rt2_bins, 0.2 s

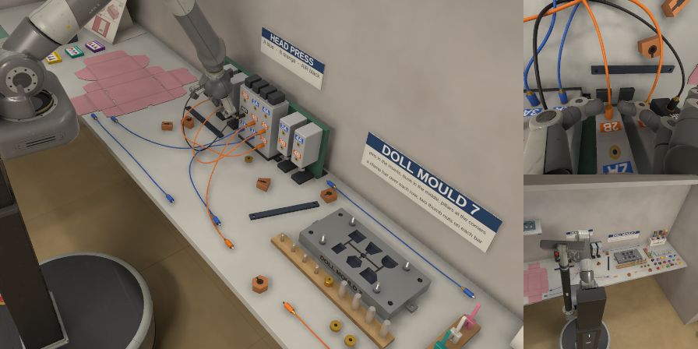R 666 96 102, 22 21 -95, -15 97 17, 20, tips 0 -23 158, 30 125 157, 0 20 160, -30 125 157. Base. Camera -28 -1224 1107, 42 62 -66, 86 -51 6

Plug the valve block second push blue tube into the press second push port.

0 126 127 133 128 128 128 223 128 128 128 128 128 128 128 128 128 128 128 128 128 128 128
